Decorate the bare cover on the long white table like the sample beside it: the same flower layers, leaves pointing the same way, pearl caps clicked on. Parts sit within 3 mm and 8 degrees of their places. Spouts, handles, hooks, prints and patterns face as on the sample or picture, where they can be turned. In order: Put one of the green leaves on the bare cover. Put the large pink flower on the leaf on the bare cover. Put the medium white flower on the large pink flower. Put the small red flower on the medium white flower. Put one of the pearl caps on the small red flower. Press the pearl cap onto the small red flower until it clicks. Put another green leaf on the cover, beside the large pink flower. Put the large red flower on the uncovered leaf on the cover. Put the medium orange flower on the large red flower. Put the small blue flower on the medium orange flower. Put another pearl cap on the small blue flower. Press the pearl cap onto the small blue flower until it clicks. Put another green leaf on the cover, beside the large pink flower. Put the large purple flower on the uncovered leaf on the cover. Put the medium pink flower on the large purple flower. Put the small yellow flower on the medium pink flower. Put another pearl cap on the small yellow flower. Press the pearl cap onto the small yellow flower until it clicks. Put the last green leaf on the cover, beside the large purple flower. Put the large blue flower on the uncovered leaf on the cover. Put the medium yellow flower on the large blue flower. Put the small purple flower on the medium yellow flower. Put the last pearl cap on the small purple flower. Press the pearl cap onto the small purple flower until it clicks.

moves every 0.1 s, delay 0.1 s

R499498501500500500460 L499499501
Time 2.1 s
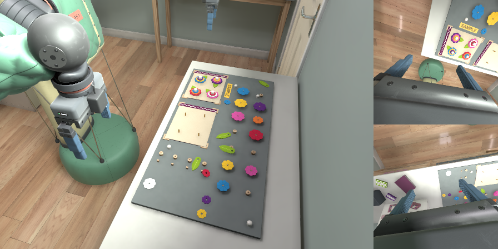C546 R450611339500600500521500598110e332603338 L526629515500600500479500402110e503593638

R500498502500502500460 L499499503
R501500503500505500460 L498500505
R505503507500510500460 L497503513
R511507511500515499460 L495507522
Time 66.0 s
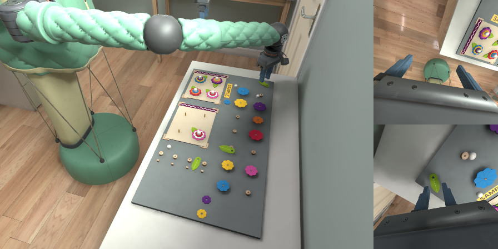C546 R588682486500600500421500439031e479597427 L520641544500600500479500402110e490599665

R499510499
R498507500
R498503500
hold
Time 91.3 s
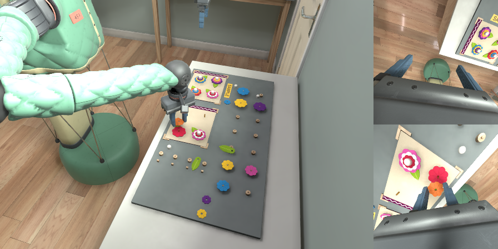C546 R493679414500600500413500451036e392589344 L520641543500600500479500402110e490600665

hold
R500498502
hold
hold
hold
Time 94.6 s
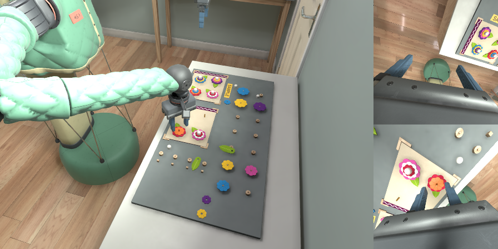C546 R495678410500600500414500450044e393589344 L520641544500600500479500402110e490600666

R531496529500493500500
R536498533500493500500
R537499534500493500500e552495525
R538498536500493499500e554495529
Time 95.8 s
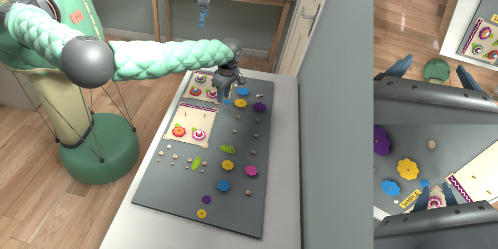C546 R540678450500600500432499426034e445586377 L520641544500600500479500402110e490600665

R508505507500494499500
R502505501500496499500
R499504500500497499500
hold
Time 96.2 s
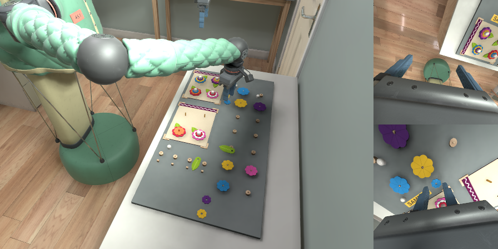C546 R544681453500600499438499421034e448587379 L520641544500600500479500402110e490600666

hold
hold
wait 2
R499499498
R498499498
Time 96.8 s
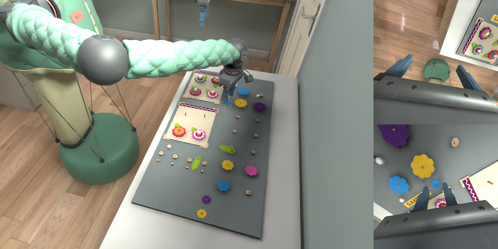C546 R544681453500600499439500421034e448588379 L520641544500600500479500402110e490600666

hold
hold
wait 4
R499503500501499500500
R499508500
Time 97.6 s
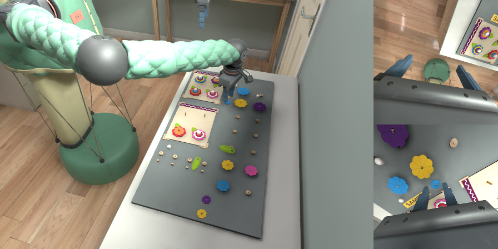C546 R543681453500600500439500421034e447588378 L520641544500600500479500402110e490600666

R499511499
R499511500
R499507500
R499503500
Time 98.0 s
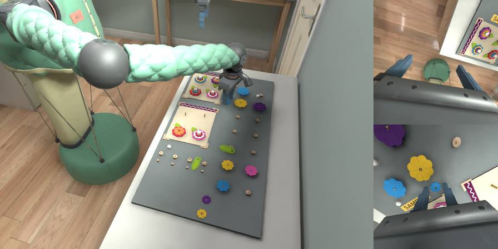C546 R543686453500600500440500420034e448591378 L520641544500600500479500402110e490600666

R499500500500500500500
R498499500500500500490
hold
hold
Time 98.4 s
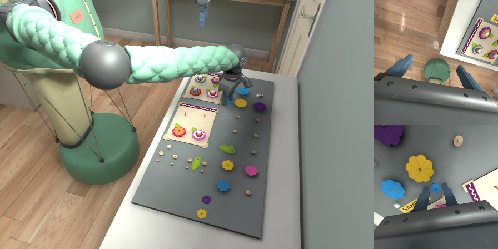C546 R543687453500600500440500420034e448591378 L520641544500600500479500402110e490600666

hold
hold
R499495500
R499492500
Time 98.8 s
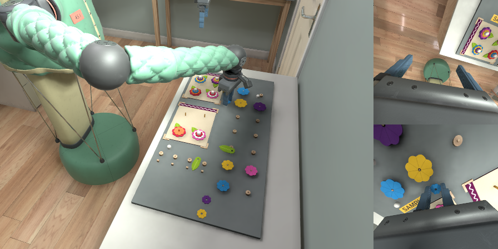C546 R543687453500600500440500420025e448591378 L520641544500600500479500402110e490600666

R499488499
R498486499
R495484497
R490485493
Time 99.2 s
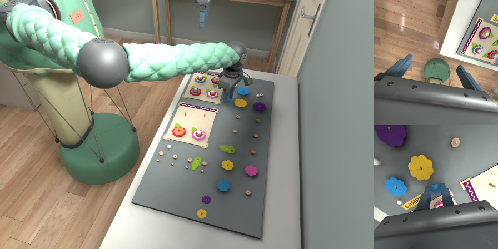C546 R543682453500600500440500420025e447588377 L520641544500600500479500402110e490600666

R482487486e489495490
R473490479
R465494473
R460498470500501501500
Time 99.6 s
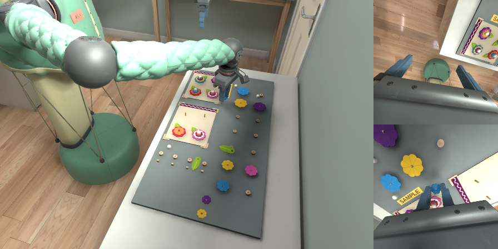C546 R535678446500600500440500420025e437586369 L520641544500600500479500402110e490599666

R459498469
R460498470e466502476
R460499470500500500500e463502476
R460499470e464506478
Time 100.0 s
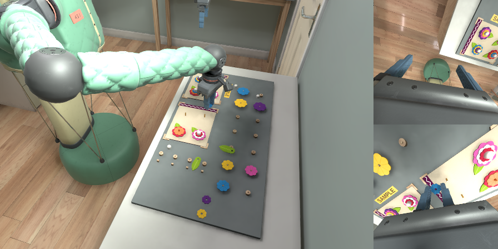C546 R518678433500600500439500421025e420586357 L520641544500600500479500402110e490600666

R459498469e461506478
R460499470e461506480
R462500472500501500500e463508483
R465500474e466508486
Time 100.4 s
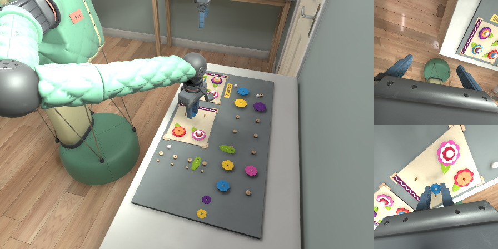C546 R501678420500600500439501421025e400588347 L520641544500600500479500402110e490600665

R473500480
R481501487
R491501495
R497500499
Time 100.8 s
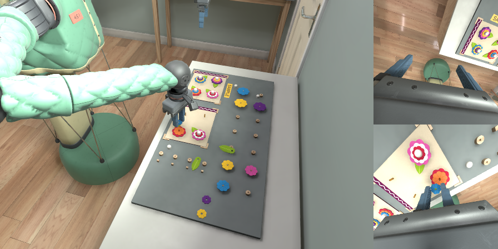C546 R491679413500600501438501421025e390590343 L520641543500600500479500402110e490600666

hold
hold
hold
hold
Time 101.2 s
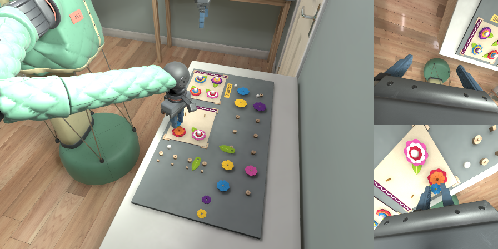C546 R491679412500600500438500421025e390590343 L520641543500600500479500402110e490600665

hold
R499498502
R500498503
hold
hold
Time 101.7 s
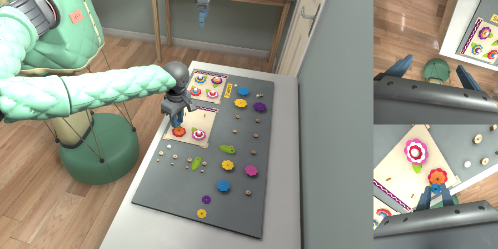C546 R491679413500600500438500421025e390590343 L520641543500600500479500402110e490600665

hold
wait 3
R500500496
R502502492
R503504491
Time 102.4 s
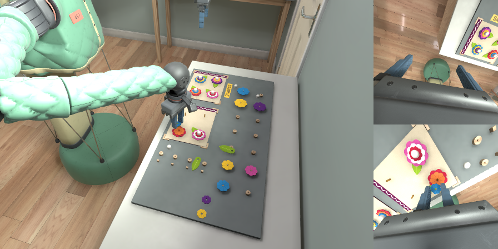C546 R492679411500600500438500421025e390591343 L520641544500600500479500402110e490600665

R502506493499501500500
R501506496
R500504500500500500500
R499502501
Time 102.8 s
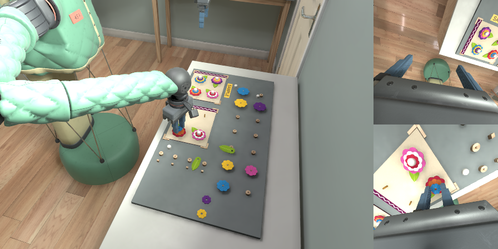C546 R493682409500600500438500422025e390592343 L520641543500600500479500402110e490600665

R499501501
R499501501
R499501501500500500508
hold
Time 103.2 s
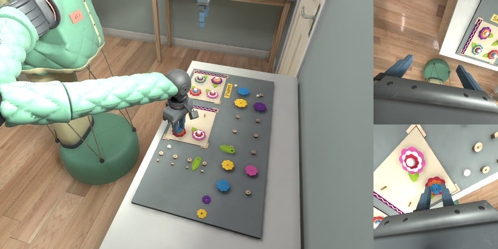C546 R493684409500600500438500422025e390592343 L520641543500600500479500402110e490600665

hold
hold
hold
hold
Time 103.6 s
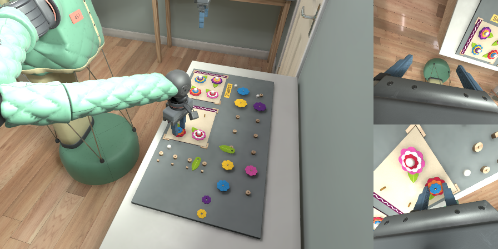C546 R493684409500600500438500422033e390592343 L520641543500600500479500402110e490600665

hold
hold
hold
R500495501
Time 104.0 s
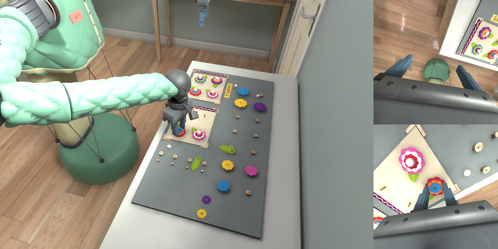C546 R493684409500600500438500422033e390592343 L520641543500600500479500402110e490600665

R500492501
R499488501
R498486500500499500500
R496487495500495500500
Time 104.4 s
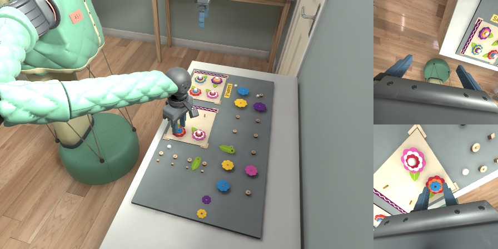C546 R493680409500600500438500421033e389592343 L520641543500600500479500402110e490600665

R494490488499491500489
R489494478499486500500e486501496
R485497471500483500500e478504494
R484500469500482500500e479506495
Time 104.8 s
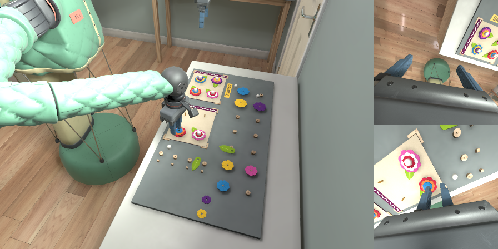C546 R489678400500600500454500411022e381592341 L520641543500600500479500402110e490600665

R485502471500482500500e482507496
R490504482500483500500
R494506491500483500500
R498505498499487500500
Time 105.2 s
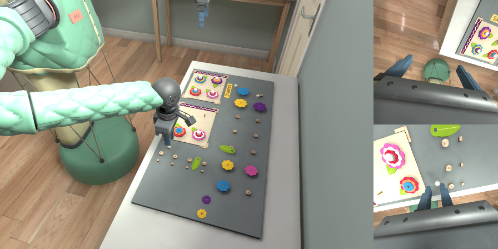C546 R484680391500600500478500402022e373595339 L520641544500600500479500402110e490600666

R499502500499492500500
R499501501
hold
hold
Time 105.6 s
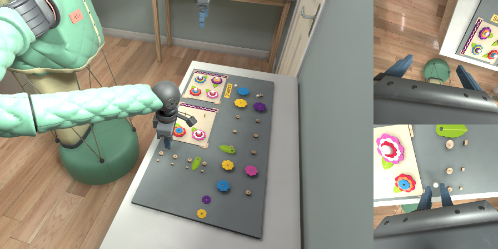C546 R484681391500600500485500401022e373595339 L520641543500600500479500402110e490600665

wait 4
R500502501
R500506501
R499508501
R499508501
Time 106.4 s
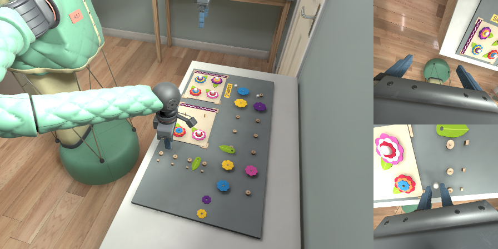C546 R485683391500600500485500401022e374596339 L520641544500600500479500402110e490600665

R499505501
hold
R499499501
R499499501500500500478
